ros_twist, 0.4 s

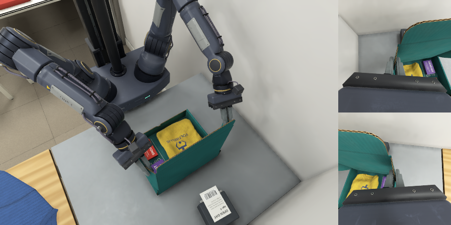R 581 -135 284, 62 16 -77, 24 -97 0, 6. L 578 202 285, 63 -15 -76, -23 -97 0, 6. Base. Camera 781 -181 985, -43 27 -86, 52 85 0

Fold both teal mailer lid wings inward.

right_twist: {linear: {x: -0.003, y: 0.010, z: 0.000}, angular: {x: 0.00, y: 0.00, z: -0.30}}
right_gripper: {position: 0.003}
left_twist: {linear: {x: -0.005, y: -0.018, z: -0.002}, angular: {x: 0.00, y: -0.10, z: 0.50}}
left_gripper: {position: 0.007}
cmd_vel: {linear: {x: 0.000, y: 0.000}, angular: {z: 0.000}}
